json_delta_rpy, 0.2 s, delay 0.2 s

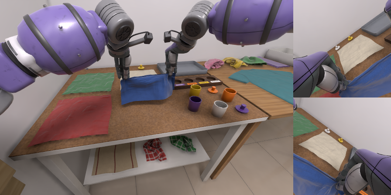R 666 -211 158, 5 0 -100, 100 0 5, 0, tips 16 35 124, 22 48 125, 7 46 123, -12 47 121. L 663 -25 159, 6 0 -100, -100 0 -6, 0, tips 12 -42 124, 21 -45 124, 2 -48 126, -13 -47 122. Base. Head -12 35. Camera 213 -17 364, 80 -16 -58, -20 -98 0

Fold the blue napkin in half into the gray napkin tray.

{"right": {"position": {"x": 8.7, "y": 0.0, "z": 10.5}, "rotation": {"roll": -0.1, "pitch": -0.6, "yaw": 0.0}}, "left": {"position": {"x": 8.8, "y": -0.1, "z": 10.2}, "rotation": {"roll": 0.4, "pitch": -0.5, "yaw": 0.0}}}
